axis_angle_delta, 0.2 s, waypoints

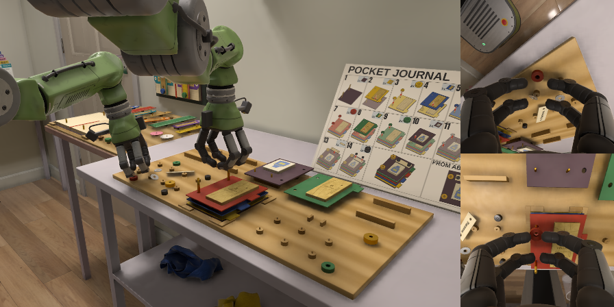R 443 55 874, 0 0 -100, 6 -100 0, 14, tips 18 -16 130, 18 14 131, -18 11 129, -18 -11 129. L 360 266 830, 18 -14 -97, 60 80 0, 27, tips 18 21 131, 18 -22 130, -18 -22 131, -18 21 130. Base. Camera -100 -529 1183, 66 68 -33, 71 -70 -2

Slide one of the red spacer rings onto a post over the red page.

right position: -0.1 -0.1 -0.4; rotation: 0.16 -0.64 0.75 0.7; gripper: 0.0; thumb: 0.0 0.2 -0.1; index: 0.0 -0.3 -0.1; middle: 0.0 0.0 0.0; ring: 0.0 0.0 0.0
left position: 0.0 -0.1 -1.0; rotation: 0.45 -0.89 0.02 0.3; gripper: 2.7; thumb: 0.0 0.0 0.0; index: 0.0 0.0 0.0; middle: 0.0 0.0 0.0; ring: 0.0 0.0 0.0
